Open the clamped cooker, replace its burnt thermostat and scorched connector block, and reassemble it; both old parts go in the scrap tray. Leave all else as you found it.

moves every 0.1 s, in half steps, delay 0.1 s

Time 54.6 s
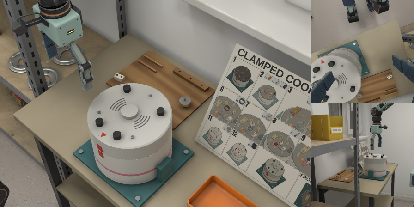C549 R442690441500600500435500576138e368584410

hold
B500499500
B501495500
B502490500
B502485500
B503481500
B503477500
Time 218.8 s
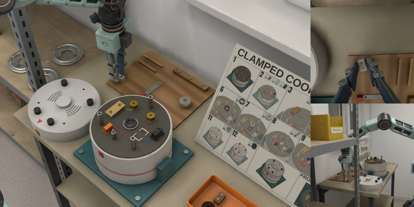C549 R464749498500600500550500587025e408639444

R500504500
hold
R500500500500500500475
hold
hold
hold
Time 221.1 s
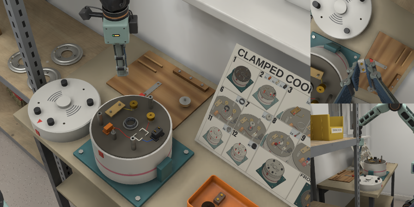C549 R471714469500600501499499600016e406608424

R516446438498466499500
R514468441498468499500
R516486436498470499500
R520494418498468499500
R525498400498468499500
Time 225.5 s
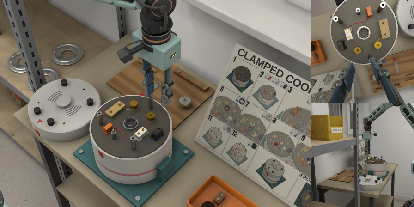C549 R496706439500600500427500568042e422600408

R545546575501502498500
R542560568
R537576562
R533584552503500499500
R528584546
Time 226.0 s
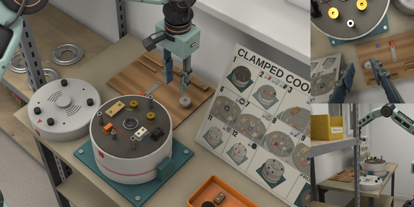C549 R508720459500600499427501569042e435619422

R526580541
R521570531e522560523
R514554520
R507532511
R503512503
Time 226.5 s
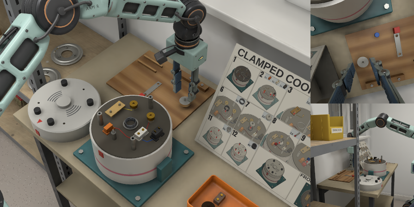C549 R514740469500600499427500569042e444637429

hold
hold
hold
R500506500
R502514501
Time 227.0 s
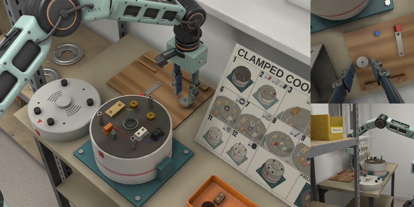C549 R514741470500600500427500569042e444637429

R502520501
R500522500
R500522500
R500520500
R500510500
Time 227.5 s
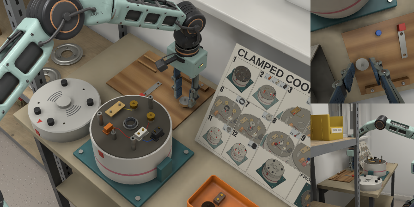C549 R514746470500600500427500569042e445640429

R500502500
hold
R500500500500500500460
R500500500500500500460
R500500500500500500460
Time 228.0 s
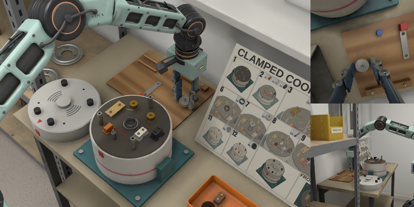C549 R514748470500600500427500569040e445641430

R500500500500500500465
hold
hold
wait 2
R500496500
R500490500
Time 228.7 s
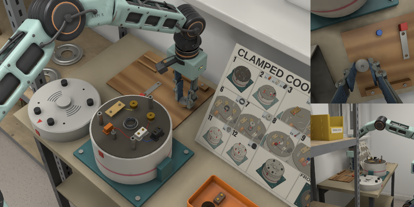C549 R514747470500600500427500569032e445641430

R498478499
R495466496
R486442485
R478420473
R468408463
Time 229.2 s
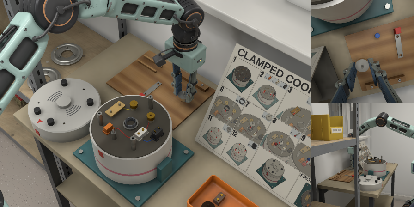C549 R512737467501600500427500569032e443634428

R463410459e454426473
R462410457e451430470
R462410457
R464416458
R464426458
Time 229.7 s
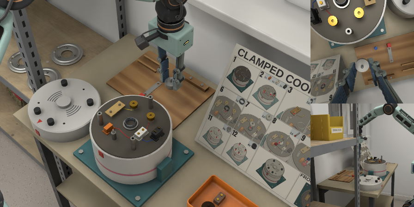C549 R502712456501600501427500569032e430613419

R460448456
R458472451
R448486437
R437494427
R431504420e451454440
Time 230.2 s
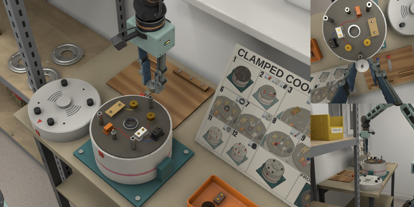C549 R490702442501600500427500569032e419598407

R435516426
R452536449
R478546473
R493536491
R499516497
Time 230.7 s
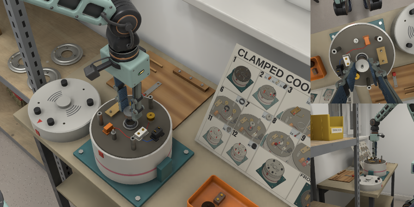C549 R477710427500600500427500569032e411590396

R500504500
hold
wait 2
R500502500
R498506499
R498510499
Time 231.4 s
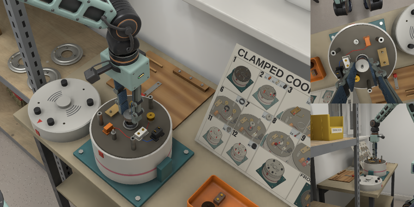C549 R477711427500600500427500569032e412591397

R500512500
R500514500
R500512500
R500512500
R500510500
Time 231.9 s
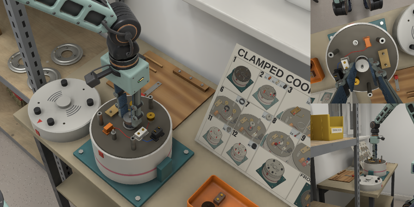C549 R477714427500600500427500569032e413592398

R500506500
hold
hold
R500504500500500500510
hold
hold
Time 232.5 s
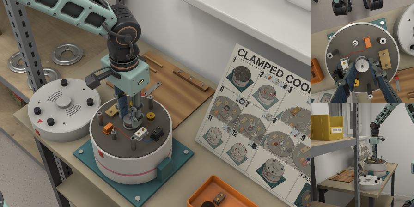C549 R477715427500600500427500569033e413592399

hold
hold
hold
R500496500
R500490500
R500482500
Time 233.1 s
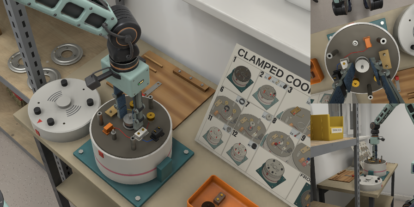C549 R477716427500600500427500569043e413592399

R501474504500500500483
R503464527
R505458553
R506470579
R509486594
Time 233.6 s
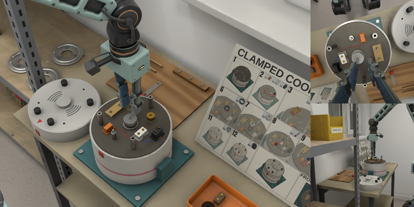C549 R477707433500600500427500569025e411591398

R510500603
R512506600e511542565
R510516593
R506528579
R506550561
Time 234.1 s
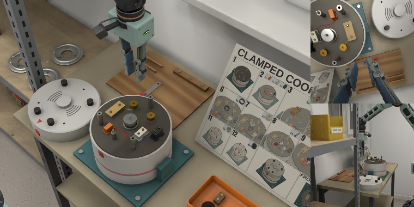C549 R480707459500600499427500569026e414601414

R507572547
R506588542
R505592540
R504594537
R504592531
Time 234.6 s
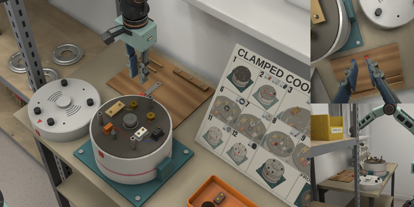C549 R481727474500600499427500569026e420616427

R502582518e510548531
R500560506
R500536500
R500514500
hold
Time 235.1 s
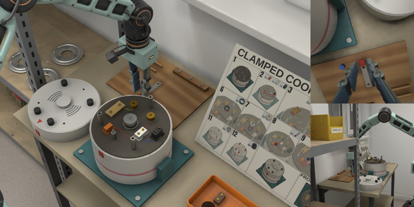C549 R482746478500600500427500569026e424627434

R500500500
hold
hold
R502506501500502500500
R502514501
R500522500
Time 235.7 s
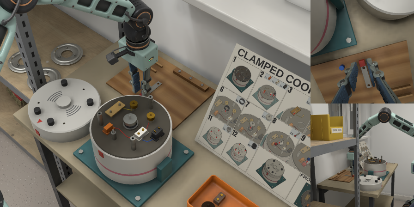C549 R482747478500600500428500569026e424628434

R500522500
hold
R500504500
R500500500500500500474
hold
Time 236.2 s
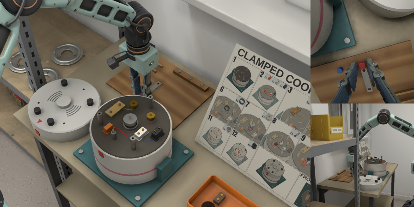C549 R482751478500600500428500569025e425630435

hold
hold
hold
hold
hold
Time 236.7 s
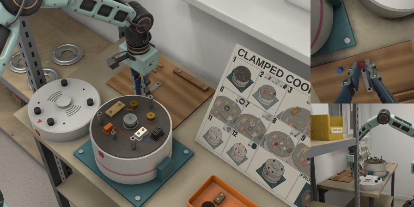C549 R482751478500600500428500569015e425630435

hold
R500496500
R500490500
R500478500
R499466497
R498438493
R497412484
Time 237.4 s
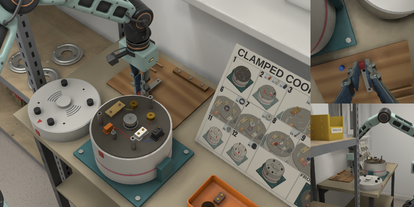C549 R482746478500600500428500569015e424627434

R492402469
R487404457
R488406451e468438453
R484408448
R484416448
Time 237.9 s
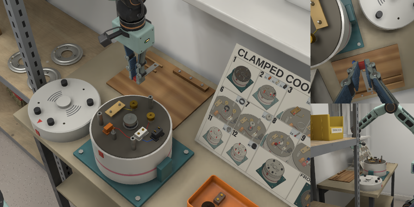C549 R480721469500600501428500569015e417610422

R487428447
R486456449497498501500
R484482443
R480496425
R474498406
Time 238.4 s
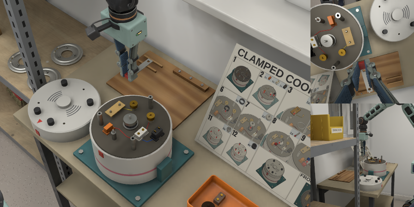C549 R475705454500600500427500569015e411597408

R473498397
R471500396
R472502399
R473506403
R478514418
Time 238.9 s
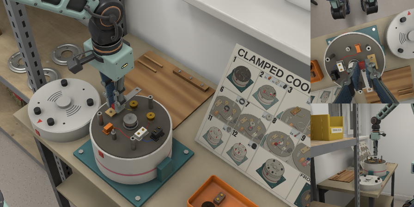C549 R468705427500600500427500569015e406587387

R485518442498498499500
R492516469
R499508491
R500504500
hold
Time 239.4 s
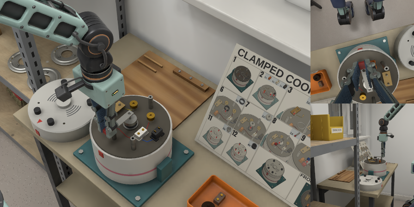C549 R464709413500600500427500568015e405584378

R500500500
hold
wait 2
R499504502
R499508502
R500510500
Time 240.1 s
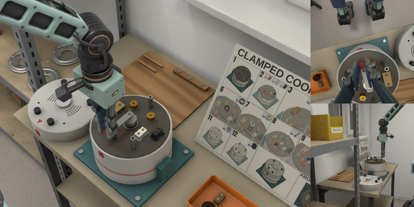C549 R464710414500600500427500568015e405584379

R500512500
R500512500
R500512500
R500510500
R500506500
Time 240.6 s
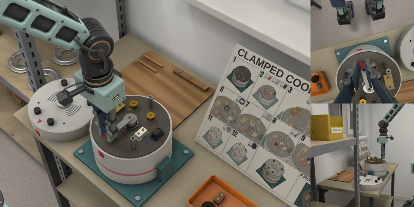C549 R464713414500600500427501568015e406585382

hold
hold
R500502500500500500511
hold
hold
R500502500
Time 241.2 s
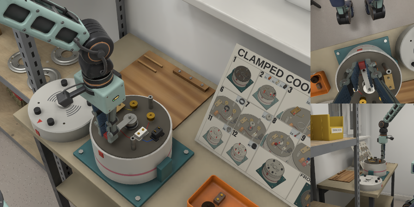C549 R464713414501600500427500568024e406585382

Re497502508
hold
hold
R500500500
hold
R500498500
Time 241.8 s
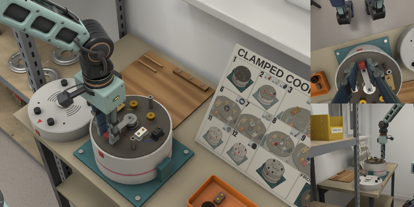C549 R464714414501600500427500568026e406585383

R500494500
R501484503
R504472508
R515468529
R533472563
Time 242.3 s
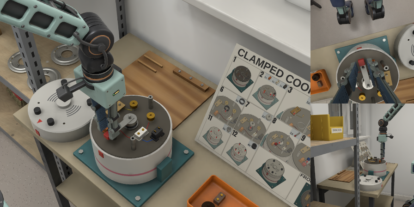C549 R465709415501600500427500568026e405585380

R545482588
R550492598
R551500596
R553502602e531548587
R553504602e533552582
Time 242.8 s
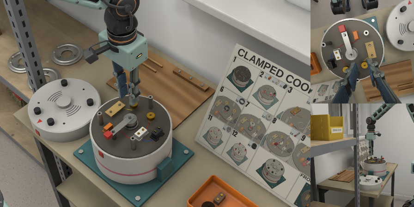C549 R478706440500600499427501568026e410592399

R551508596e537554570
R545520584e538554560
R533538563e532548547
R527560550503502499500e531550545
R527580550
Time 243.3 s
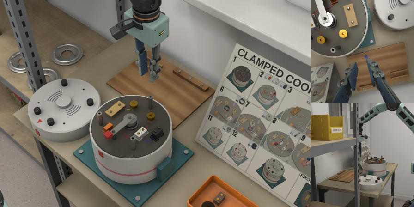C549 R489712462500600499427501568026e420607418

R522586540
R512582519
R502574505
R500570500
R500564500
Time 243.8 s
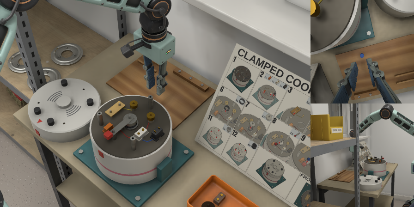C549 R493734469500600499427500569026e428621428

R501564498
R501550498
R500528500e501516509
R500506500
hold
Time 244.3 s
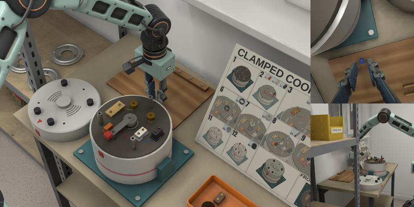C549 R493747469500600500427500569026e431627431

R500500500
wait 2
R500506500
R499514502
R499518502
R500518500
